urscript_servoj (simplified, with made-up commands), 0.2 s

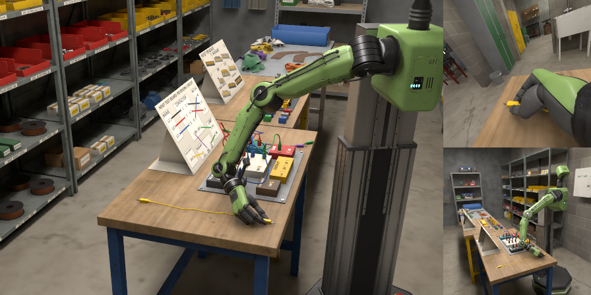R joints -48 51 53 62 102, 146 -477 812, 32 72 -61, 91 -41 0, 1, tips 17 34 124, 16 56 125, 6 44 72, -10 41 64. Torso joints 778. Base. Camera 1531 -817 1676, -91 13 -40, 14 99 1
servoj([-0.8306, 0.8914, 0.9307, 1.0828, 1.7807])
rq_move(252)
set_thumb([0.017, 0.034, 0.124])
set_index([0.016, 0.056, 0.125])
set_middle([0.006, 0.044, 0.072])
set_ring([-0.010, 0.041, 0.064])
set_torso([0.778])
set_base([0.000, 0.000, 0.0000])

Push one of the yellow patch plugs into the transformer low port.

servoj([-0.8284, 0.8891, 0.9272, 1.0858, 1.7842])
rq_move(254)
set_thumb([0.018, 0.057, 0.115])
set_index([0.020, 0.034, 0.116])
set_middle([0.006, 0.044, 0.069])
set_ring([-0.010, 0.040, 0.061])
set_base([0.000, 0.000, 0.0005])
